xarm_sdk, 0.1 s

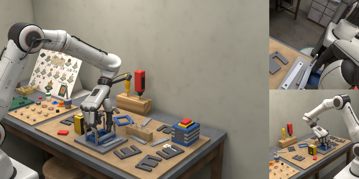R 491 -142 867, -1 -21 -98, -100 4 0, 22, tips 21 36 177, 21 97 178, 9 61 105, -14 57 93, -31 55 85. Base. Camera -414 -1049 1496, 73 59 -33, 62 -78 -2
arm.set_servo_cartesian([491.2, -142.0, 866.8, -180.0, -12.1, -92.5])
arm.set_gripper_position(139)
arm.move_thumb(21.1, 35.7, 176.8)
arm.move_index(21.5, 97.3, 178.1)
arm.move_middle(9.3, 61.3, 104.9)
arm.move_ring(-13.8, 56.9, 93.4)
arm.move_little(-30.6, 55.1, 84.7)
base.move(0.0, 0.0, 0.0)

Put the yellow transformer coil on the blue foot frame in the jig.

arm.set_servo_cartesian([490.4, -140.5, 869.9, -180.1, -10.5, -92.5])
arm.set_gripper_position(140)
arm.move_thumb(21.0, 35.5, 176.6)
arm.move_index(21.2, 97.5, 178.1)
arm.move_middle(9.1, 61.5, 104.7)
arm.move_ring(-13.9, 57.3, 93.1)
arm.move_little(-30.4, 55.0, 84.6)
base.move(0.1, 0.0, 0.0)
